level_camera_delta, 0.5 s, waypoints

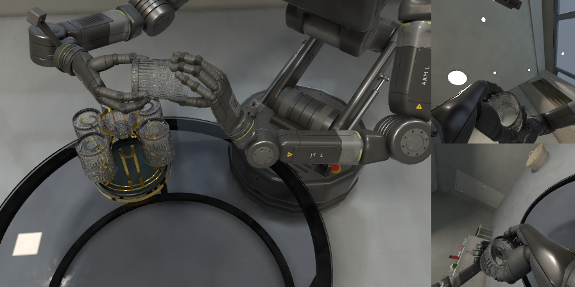R -138 460 554, 100 -5 6, 7 30 -95, 64, tips 15 9 125, 21 88 126, 4 89 125, -13 82 121, -27 84 109. L -72 471 561, -97 -14 22, -15 99 -3, 83, tips 15 1 124, 22 -98 126, 4 -96 125, -13 -93 122, -27 -92 108. Camera 835, 0 76 65, 100 0 0

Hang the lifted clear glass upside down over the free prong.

R500499500500500500485t502528496i499483499m500489499r500499500l500500500 L510502502500500500508t500504500i500494498m500495500r500495500l499493496
